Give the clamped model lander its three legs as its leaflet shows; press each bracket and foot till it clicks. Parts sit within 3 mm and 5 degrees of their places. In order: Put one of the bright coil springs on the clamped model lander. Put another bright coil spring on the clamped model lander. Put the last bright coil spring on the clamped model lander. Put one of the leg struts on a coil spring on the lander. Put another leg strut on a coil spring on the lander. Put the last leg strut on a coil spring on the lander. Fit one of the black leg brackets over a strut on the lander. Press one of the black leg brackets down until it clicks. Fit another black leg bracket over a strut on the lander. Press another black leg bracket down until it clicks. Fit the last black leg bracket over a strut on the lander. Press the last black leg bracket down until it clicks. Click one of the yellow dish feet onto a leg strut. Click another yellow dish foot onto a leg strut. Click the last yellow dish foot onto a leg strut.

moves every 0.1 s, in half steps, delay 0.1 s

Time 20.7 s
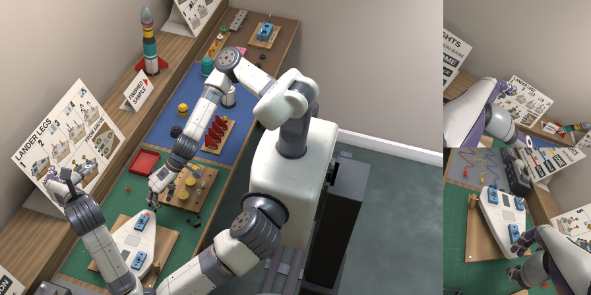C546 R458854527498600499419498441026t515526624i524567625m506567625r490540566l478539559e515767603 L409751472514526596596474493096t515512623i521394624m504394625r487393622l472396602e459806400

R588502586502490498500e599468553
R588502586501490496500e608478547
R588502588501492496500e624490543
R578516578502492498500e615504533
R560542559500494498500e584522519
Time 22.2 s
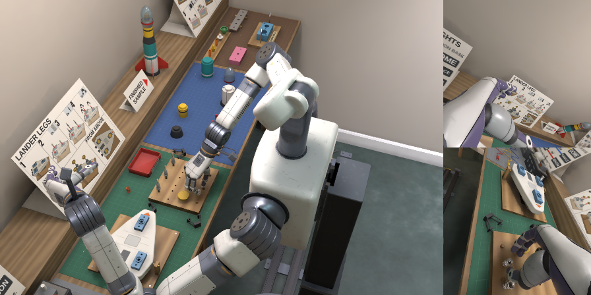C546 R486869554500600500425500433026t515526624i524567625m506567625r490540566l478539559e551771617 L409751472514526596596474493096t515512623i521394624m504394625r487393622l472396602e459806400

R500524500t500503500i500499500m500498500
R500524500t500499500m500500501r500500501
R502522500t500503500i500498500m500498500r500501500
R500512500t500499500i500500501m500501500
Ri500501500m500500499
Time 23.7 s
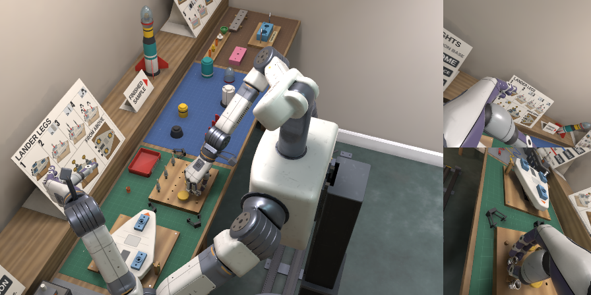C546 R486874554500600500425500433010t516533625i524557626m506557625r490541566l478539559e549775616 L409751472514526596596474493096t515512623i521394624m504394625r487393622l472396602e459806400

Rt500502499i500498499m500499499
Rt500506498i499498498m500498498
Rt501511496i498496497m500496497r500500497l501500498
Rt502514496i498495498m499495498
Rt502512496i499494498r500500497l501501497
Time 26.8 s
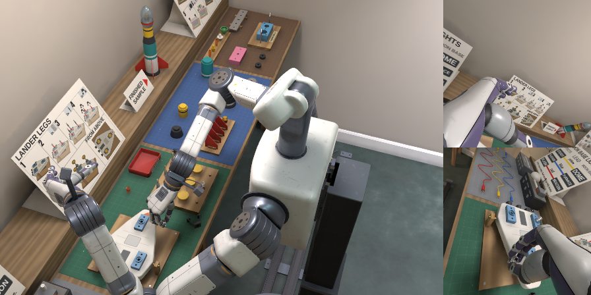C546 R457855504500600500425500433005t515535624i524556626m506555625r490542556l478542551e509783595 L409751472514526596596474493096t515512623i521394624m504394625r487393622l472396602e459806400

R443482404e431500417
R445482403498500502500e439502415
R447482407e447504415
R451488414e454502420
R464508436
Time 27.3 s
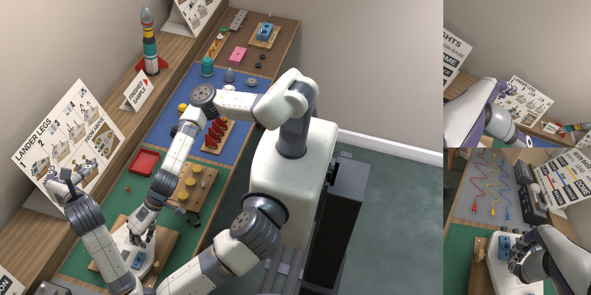C546 R444851481499600499425499433005t515535624i524556626m506555625r490542556l478542551e493784575 L409751472514526596596474493096t515512623i521394624m504394625r487393622l472396602e459806400

R478526462
R491528486
hold
hold
hold
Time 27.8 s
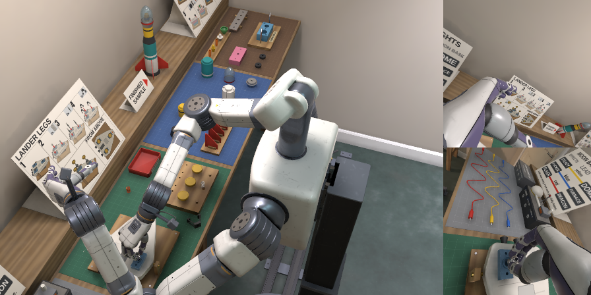C546 R440855474499600499425499433005t515535624i524556626m506555625r490542556l478542551e489787565 L409751472514526596596474493096t515512623i521394624m504394625r487393622l472396602e459806400

hold
R502504498498500502500
R502506498
R502508500498500502500
R500506500t501510497i498492497m500495497r500501499
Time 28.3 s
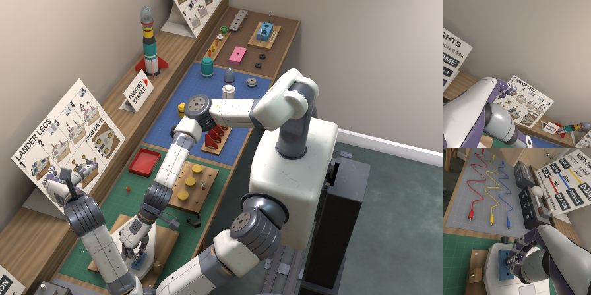C546 R440856474498600498425497433005t515535624i524556626m506555625r490542556l478542551e490788566 L409751472514526596596474493096t515512623i521394624m504394625r487393622l472396602e459806400

R502508500
R500506500
R500508500
R500506500
R500506500
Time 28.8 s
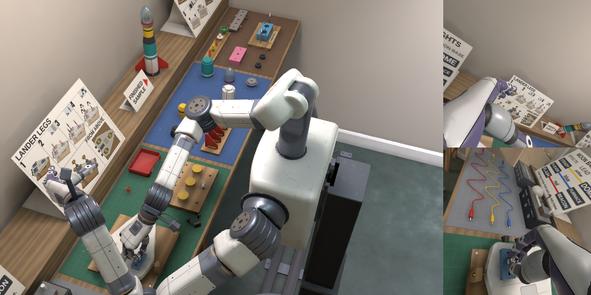C546 R440857474497600498425497434005t515535624i524556626m506555625r490543556l478542551e490789565 L409751472514526596596474493096t515512623i521394624m504394625r487393622l472396602e459806400

R500504500
hold
hold
Rt501508498i499494498m500497499
Rt500503499i500498499m500499499
Rt500499500i500501500m500501500
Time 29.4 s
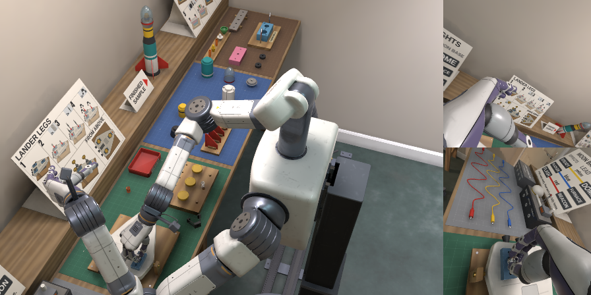C546 R440858474497600498425497434005t515535624i524556625m506555625r490543556l478542551e490789565 L409751472514526596596474493096t515512623i521394624m504394625r487393622l472396602e459806400

Rt500497500i500504500m500503500
Rt500495500i500505500m500505500
Rt500491500i500511500m500512500r500498504l501498503
Rt500494500i500509500m500510500r500499503l500499503
Rt500497500i499505500m500506500r500498507l500499504
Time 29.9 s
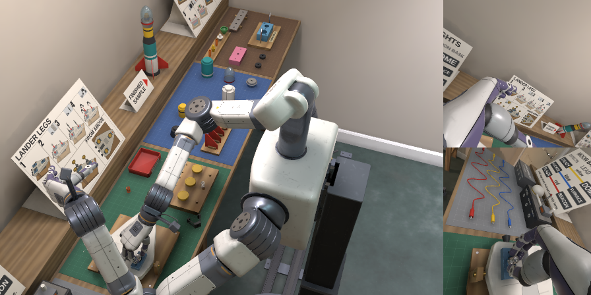C546 R440858474497600498425497434017t515529624i524562625m506561625r490543556l478542552e490789565 L409751472514526596596474493096t515512623i521394624m504394625r487393622l472396602e459806400

Rr500499504l500499502
Rl501498504
R500494502r500500502
R504466507l501500504
R510442518500498500500r500500502l500500502
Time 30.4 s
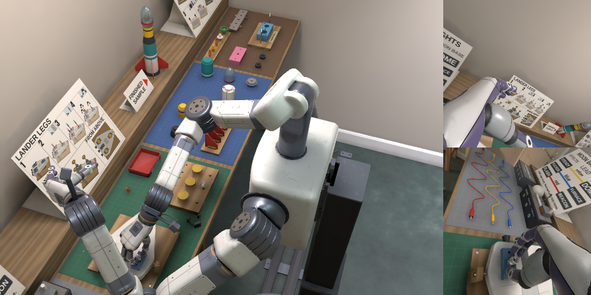C546 R440858474497600498425497433026t515526624i523567625m506567625r490541563l479539557e490789565 L409751472514526596596474493096t515512623i521394624m504394625r487393622l472396602e459806400

R527450551500496500500r500500502e517460560
R547482584e539472586
R558506610500494498500r500500502
R561512612500492498500
R561510614502490498500
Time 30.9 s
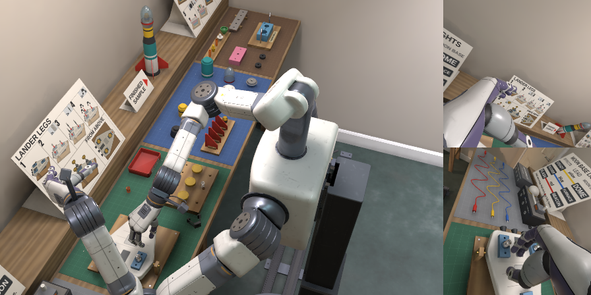C546 R447851487497600498427497432026t515526624i523567625m506567625r490541565l478539559e496783580 L409751472514526596596474493096t515512623i521394624m504394625r487393622l472396602e459806400

R560510610502490498500e574470589
R560508610502490498500e579464583
R560508610502490498500e582458577
R561506612502490498500e584454568
R561506612502490498500
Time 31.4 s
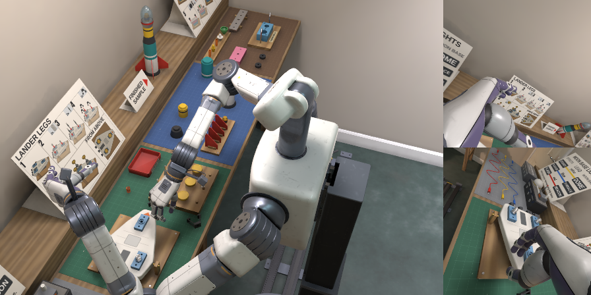C546 R462853514498600499433498426026t515526624i523567625m506567625r490540566l478539559e515776601 L409751472514526596596474493096t515512623i521394624m504394625r487393622l472396602e459806400

R560506610502490498500
R560506610502490498500
R558504610502490498500e601464542
R558502610500490498500e610478536
R560500610500490498500e623498529
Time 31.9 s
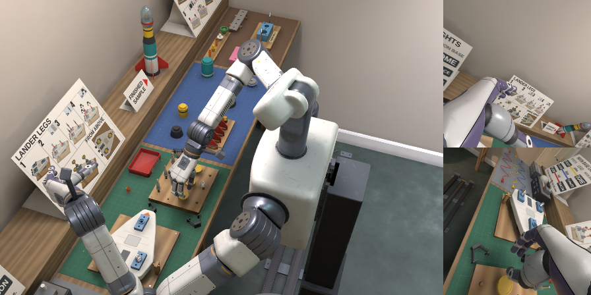C546 R476854540499600500439499421026t515526624i523567625m506567625r490540566l478539559e537766614 L409751472514526596596474493096t515512623i521394624m504394625r487393622l472396602e459806400

R559504606502490500500e619506520
R550526590502492500500
R536554564502494500500
R518574535502496498500
R505574515
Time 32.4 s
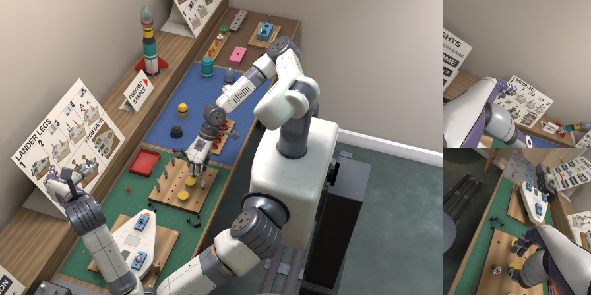C546 R489858563499600500444499417026t515526624i523567625m506567625r490540566l478539559e560767619 L410751472514526596596474493096t515512623i521394624m504394625r487393622l472396602e459806400

R498550502
hold
hold
hold
hold
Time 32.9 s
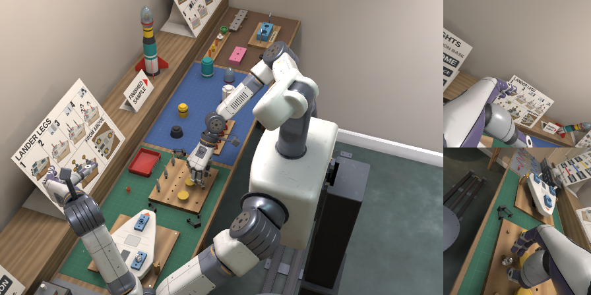C546 R489868564500600500445500417026t515526624i523567625m506567625r490540566l478539559e557771618 L409751472514526596596474493096t515512623i521394624m504394625r487393622l472396602e459806400

R500506498t500503499i500498499r500500499
R499512496498498500500t501508498i500496499m500498499r500500498l501501499
R501522496t500502500i500499500m500499500r499500500l501500500
R500524498t500504500i500498500m500498500r500500499l500500499
R502524500t500507498i500497499m500497499r500500497l500500497
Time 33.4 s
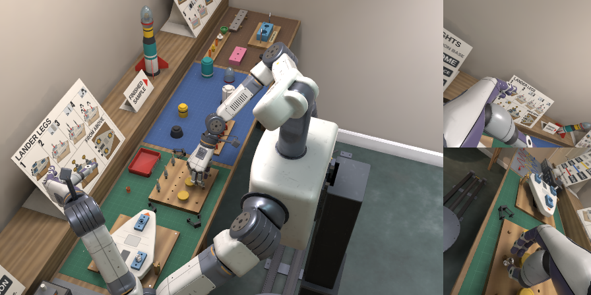C546 R489870564500600500445500416019t516531623i523564625m506566624r490540565l479539559e557773618 L409751472514526596596474493096t515512623i521394624m504394625r487393622l472396602e459806400

R498520500t500497501i500501501m500500501r500500501l500500501e489506498
Re489502498
Rr500500502l500500502
Ri500501500
hold
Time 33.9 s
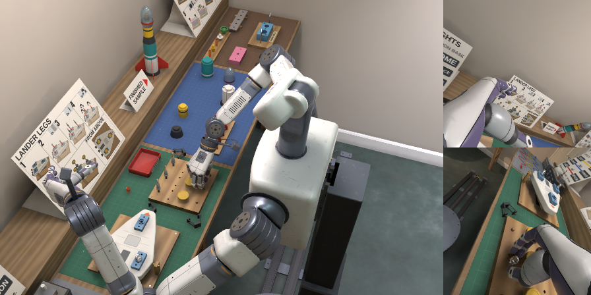C546 R489874564500600499445500416023t515528625i523565626m506566626r490540566l478539559e554774617 L409751472514526596596474493096t515512623i521394624m504394625r487393622l472396602e459806400

hold
Rt500506500i500494500m500494500
hold
Rt500506500i500494500m500494500
Rt500506500i500494500m500494500
Rt500505500i500494500m500494500
Rt500501499i500493499m500499499
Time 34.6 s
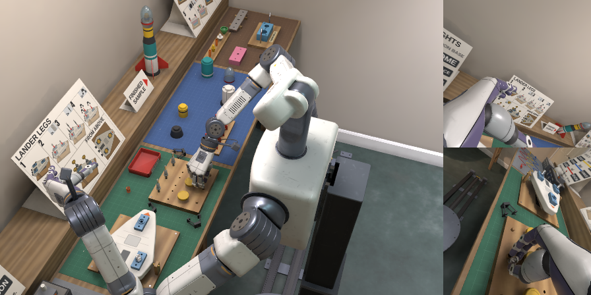C546 R489874564500600499445500416010t515534625i523559626m506559626r490540566l478539559e554774617 L409751472514526596596474493096t515512623i521394624m504394625r487393622l472396602e459806400

Rt500505498i500497498m500498498
Rt500510497i499497499m500496498r500500499l500500499
Rt502514496i499497498m500494498r500500497l501500497
Rt502510497m500495498
R500496500i499495498r500500497
